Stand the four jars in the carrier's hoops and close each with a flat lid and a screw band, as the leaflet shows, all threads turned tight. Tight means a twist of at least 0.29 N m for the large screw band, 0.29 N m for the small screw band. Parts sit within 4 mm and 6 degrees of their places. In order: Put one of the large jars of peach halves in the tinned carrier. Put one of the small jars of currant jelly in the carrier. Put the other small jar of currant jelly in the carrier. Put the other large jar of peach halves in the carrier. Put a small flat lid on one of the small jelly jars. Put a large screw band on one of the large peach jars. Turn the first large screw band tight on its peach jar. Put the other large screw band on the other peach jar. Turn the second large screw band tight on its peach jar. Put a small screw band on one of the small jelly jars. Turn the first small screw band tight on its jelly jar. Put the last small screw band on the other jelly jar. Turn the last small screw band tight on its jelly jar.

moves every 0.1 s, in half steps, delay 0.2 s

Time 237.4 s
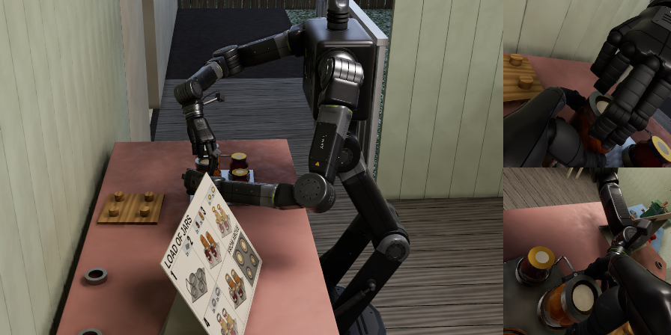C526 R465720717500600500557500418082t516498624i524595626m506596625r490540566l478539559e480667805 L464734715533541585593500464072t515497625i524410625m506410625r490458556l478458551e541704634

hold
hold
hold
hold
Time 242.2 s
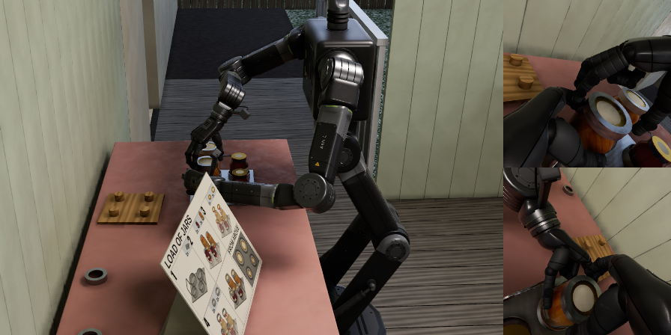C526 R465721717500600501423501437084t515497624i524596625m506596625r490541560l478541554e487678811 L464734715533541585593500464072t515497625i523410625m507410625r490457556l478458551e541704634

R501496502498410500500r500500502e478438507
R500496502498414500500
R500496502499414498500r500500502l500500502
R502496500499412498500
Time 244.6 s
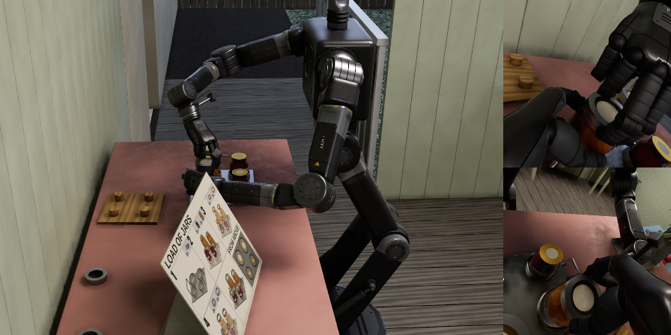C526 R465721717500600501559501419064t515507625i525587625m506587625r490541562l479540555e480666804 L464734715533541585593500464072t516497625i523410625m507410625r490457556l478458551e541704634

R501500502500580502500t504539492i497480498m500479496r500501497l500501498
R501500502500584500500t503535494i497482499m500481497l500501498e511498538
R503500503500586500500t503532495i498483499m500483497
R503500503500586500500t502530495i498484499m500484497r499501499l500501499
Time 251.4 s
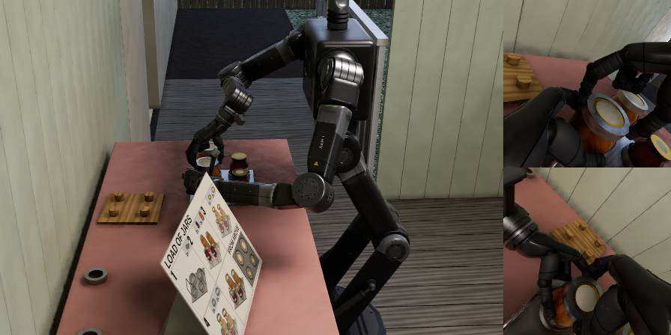C526 R465721716500600499403500476065t509507624i526586626m508589625r490543556l478542551e487681802 L464734715535541585593500462073t514497625i524409625m507409626r490457556l478458551e540704634

R501498502502506500500t499500500i500502500m500502500 Lt500501500i500498500m500498500
Rt499498500i500503500m500503500 Lt500502500i500497500m500497500
R501484502t504491500i499508500m499508500r500500503l500500502 L497494489t500509500i500492500m500491500r500501502l500501501
R501464502500502500500t506492500i498506500r500499504l500499504 L490488473m500493500r500502506l501502505
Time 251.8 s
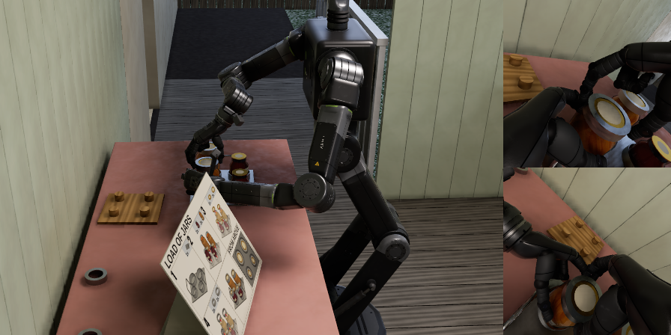C526 R465722717500600500402500480071t506504624i526589626m508591625r490543556l478542551e487681801 L464734715533541585593500464078t515499624i524406625m507406626r490457556l478458551e541704634

R493452513498506500500t507496500m498503500r500498507e487476503 L483482461498498500500r500501505l500502504
R478454528496510499500m499498500r500499504l501498505 L481480460496496501500m499499499r500501503l501502506
R457460547494518499500t503501500r500500503 L478476463491490502500r500502504
R440464565492524498500r500500502l500500502 L477472469484484504500l501500504
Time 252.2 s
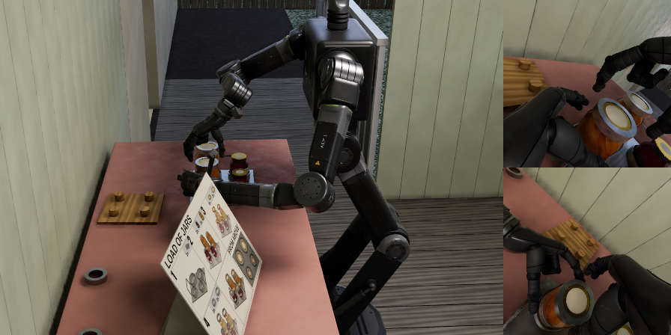C526 R464715718500600499401500483084t513497624i524595626m507597625r490541562l478541555e485679801 L462731709532541585594500465094t515508624i524399625m507399626r490459561l478460555e540702632

R426470578490526498500r500500502l500500502 L474462471477482509500l500500502
R421476583490522498500 L473450470472482511500r500500502
R419484581492514498500r500499501e509478562 L471438468469484515500
R418488580494506499500r500499501 L472432466467486516500r500499501
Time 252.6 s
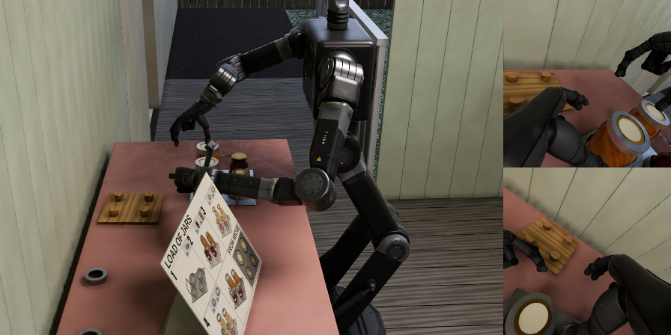C526 R451708731501600493400501499082t515498624i524595626m507595625r490541564l478540558e485676810 L456726701521553582597500475095t515508624i524399625m506398625r490461564l479461559e540697625

R417492582498494500500l501499501 L474424464466490518500
R419500582500480500500 L476418465466494518500e477442467
R421506581503472503500r500500501 L478416465466498518500
R423510582507466504500 L478412465466498518500
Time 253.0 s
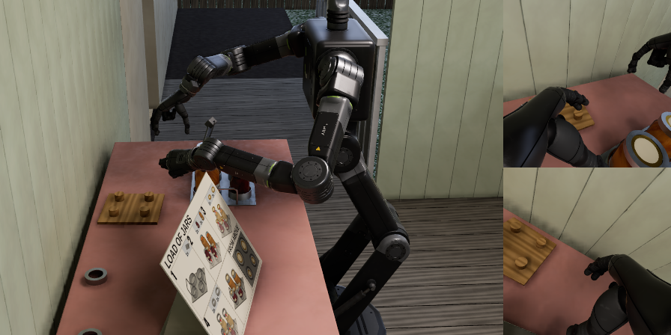C526 R433707747503600491400503500082t515498624i524595626m507595625r490540566l479539560e488671823 L449712693507572569598507483095t515508624i524399625m506398625r490460566l479461560e537685616

R430510579509466504500 L478410463466498518500
R438512573509470506500 L478406463466500518500
R452510558507478506500 L479404462466500518500
R464508544505486505500 L479400460468500521500
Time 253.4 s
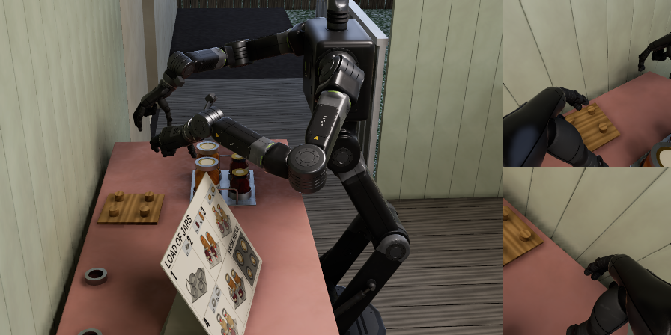C526 R418709764503600496403502477082t515498624i524595626m507595625r490540566l479539560e490667832 L444695685495587550597516482095t515508624i524399625m506398625r490460566l479461560e533675612

R481502524503492503500 L482402456468500521500
R493500511e498492501 L485400455468500521500
L487400455468498521500
L487404455468496521500
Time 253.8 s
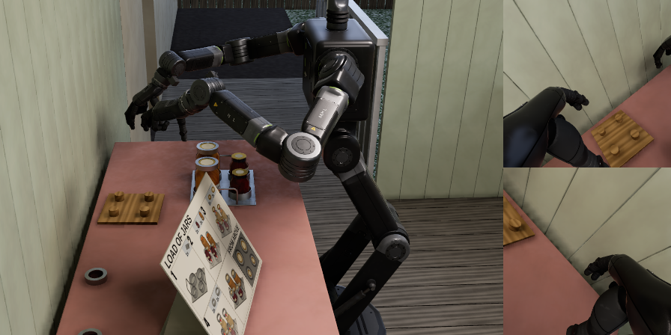C526 R411711771500600500405500468082t515498624i524595626m507595625r490540566l479539560e491666834 L439676675482594528594525477094t515508624i524399625m506398625r490460566l479461560e528666610

L488414458469496517500
L489428462472496513500
L493448471475496510500
L495470480482498506500
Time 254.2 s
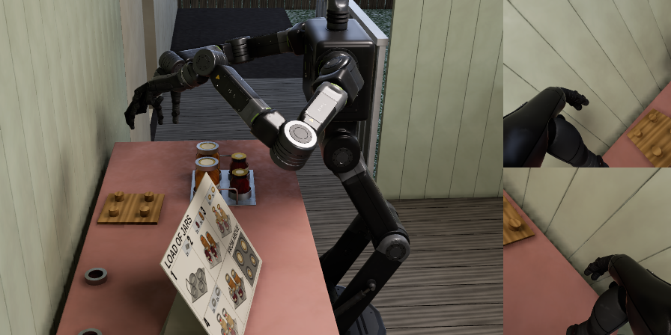C526 R411711771500600500405500468082t515498624i524595626m507595625r490540566l479539560e491665834 L435657665469595506591531473095t515508624i524399625m506398625r490460566l479461560e524658610

L499486489489498501500
hold
L502496500
hold
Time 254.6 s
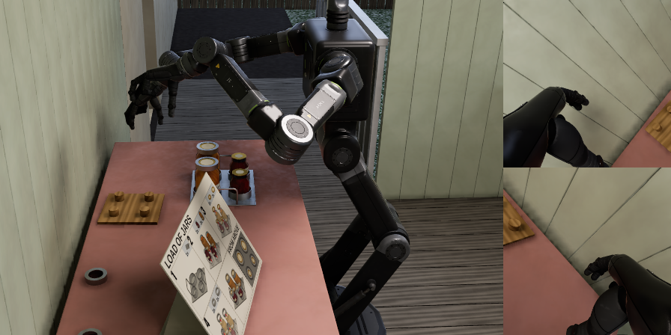C526 R411711771500600500405500468082t515498624i524595626m507595625r490540566l479539560e491665834 L433652660466594495591531471095t515508624i524399625m506398625r490460566l479461560e521655610

hold
B500501501
B502506507
B505515518
B507525531
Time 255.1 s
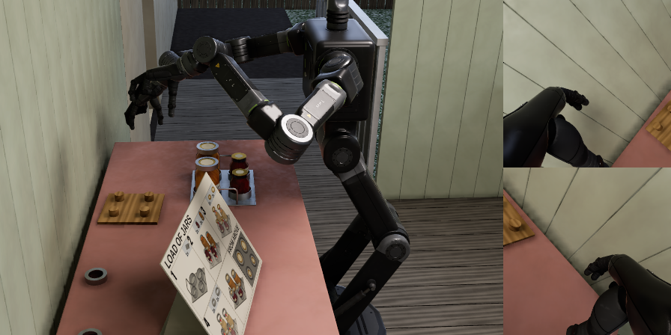C526 R411711771500600500405500468082t515498624i524595626m507595625r490540566l479539560e491665834 L434652660466594495591531472095t515508624i524399625m506398625r490460566l479461560e521655610

Rt500501501 B509535542
B511543551
L505500493 B513550560
B514554565
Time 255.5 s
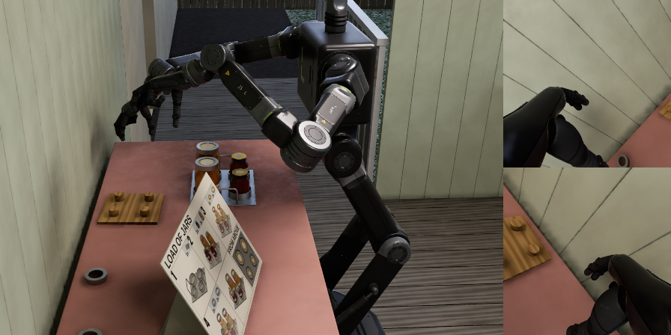C526 R405711743500600500409500458082t515498624i524595626m507595625r490540566l479539560e480665817 L439652635467594491593531481095t515508624i524399625m506398625r490460566l479461560e530655597

B514558570
B514559571
B514560572
B514557568
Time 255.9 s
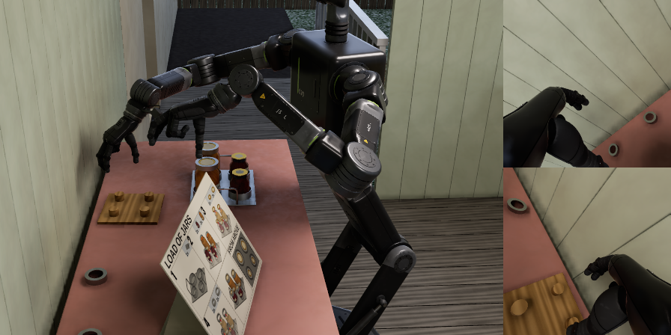C526 R403711685500600500420500440081t515499625i524595626m507595625r490540566l479539560e462665776 L458652587470594485595531500095t515508624i524399625m506398625r490460566l479461560e553655569

B513553565
B512547558
B511541549
B509533539
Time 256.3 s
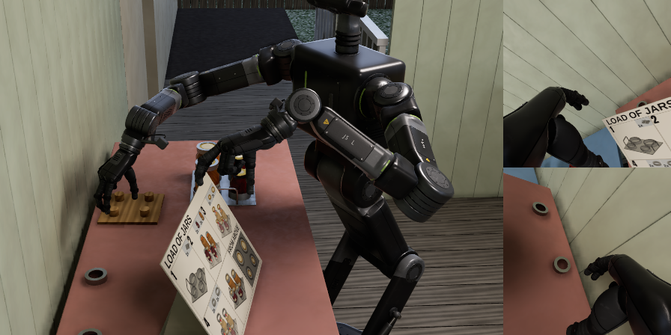C526 R413711628500600501434501425081t515499625i524595626m507595625r490540566l479539560e452665729 L488652543473594479593531520095t515508624i524399625m506398625r490460566l479461560e585654546

B506523528
R498498507 B504513516
hold
hold
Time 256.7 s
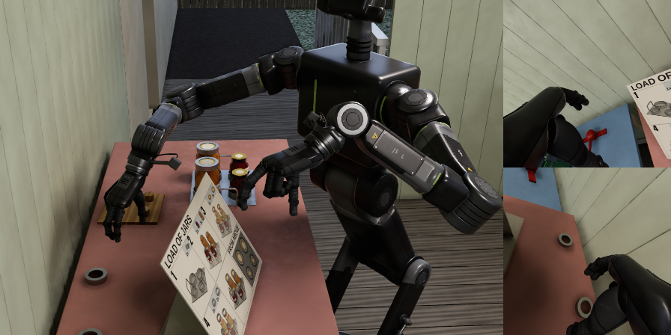C526 R423711600500600501442501418081t515499625i524595626m507595625r490540566l479539560e451665700 L506652524475594477590531530095t515508624i524399625m506398625r490460566l479461560e605655535

hold
hold
L506500495500500500500
hold
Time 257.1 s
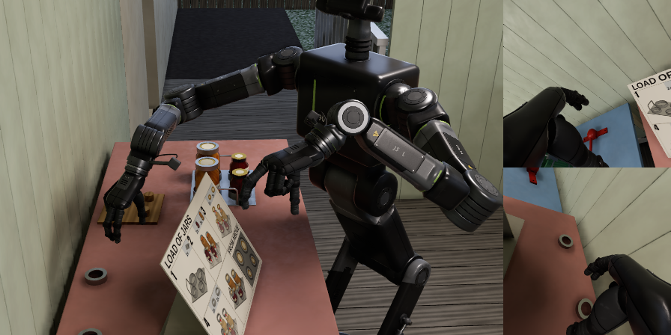C526 R422711601500600500442500418081t515499625i524595626m507595625r490540566l479539560e451665698 L506652524476594476590531530095t515508624i524399625m506398625r490460566l479461560e607655535

hold
hold
hold
R485510507497500497500t500502500i500496500m500495500
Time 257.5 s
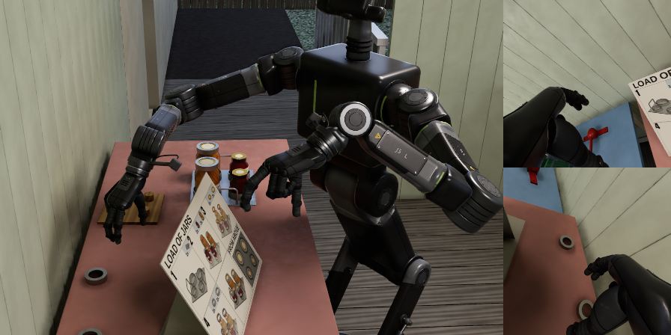C526 R423711600500600500442500418081t515499625i524595626m507595625r490540566l479539560e451665698 L507652523476594476590531530095t515508624i524399625m506398625r490460566l479461560e607655535

R468526511495498494500t500503500
R450542515489494493500i500496500
R437554515486490496500t500502499
R433566516491490502500t500501500m500498500
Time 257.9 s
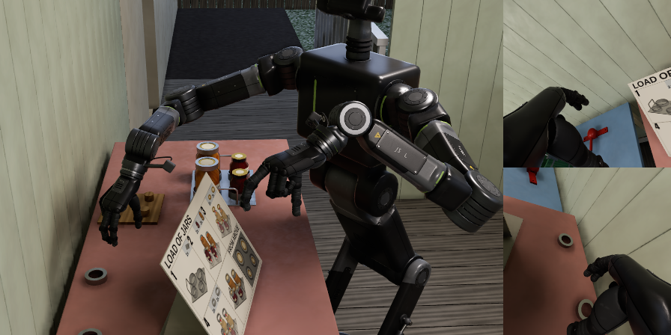C526 R418715601503600498443500418075t515501625i524592626m507591625r490540566l479539560e451666698 L507652524476594476590531530095t515508624i524399625m506398625r490460566l479461560e607655535

R433572514496492508500t500509500i499495500m500494499r500500498l500501498
R445570512505498509500t500502500i500499500m500499500r500500499l500500499
R452564511509502505500t500499500i500501500m500502501r500500501
R466548510510502502500m500504501r500500501l500500501
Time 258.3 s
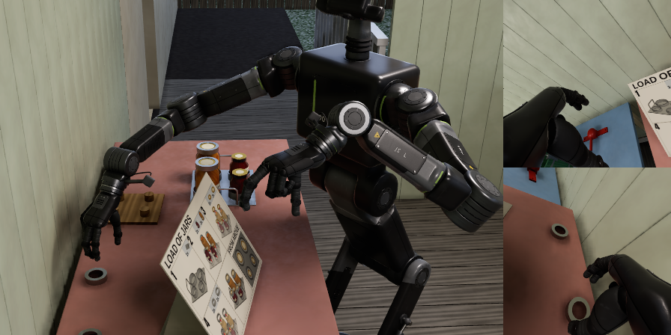C526 R405729603502600494449495414066t515506625i524588626m507587625r490540565l479539559e453671696 L506652524476594476590531530095t515508624i524399625m506398625r490460566l479461560e607655535

R476532509507502502500
R488514507
R497502505501502502500
hold
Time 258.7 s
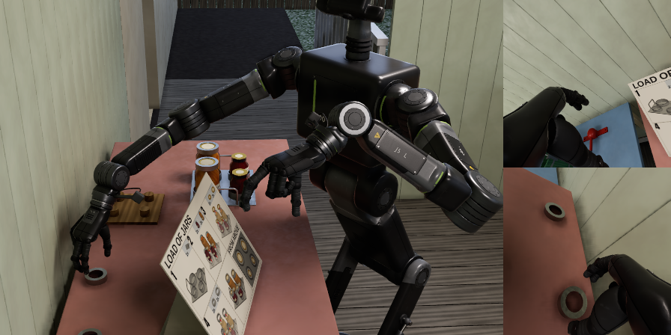C526 R398738605500600500448500415072t515503625i524590626m507590626r490540566l479539560e455673688 L506652524476594476590531530095t515508624i524399625m506398625r490460566l479461560e607655535

R501498502
hold
hold
R500514500
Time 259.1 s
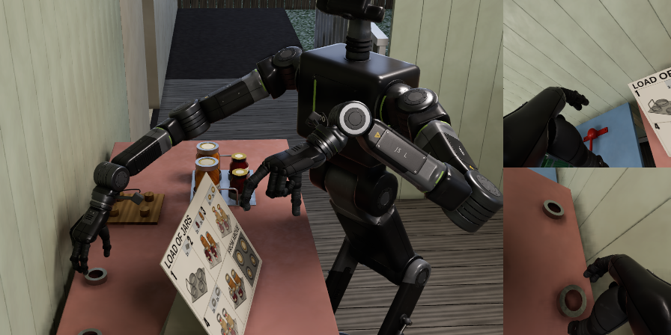C526 R398739605500600500447500415072t515503625i524590626m507590626r490540566l479539560e455673687 L507652524476594476590531530095t515508624i524399625m506398625r490460566l479461560e607655535

R499532498
R502540499
R502534499
R501524502
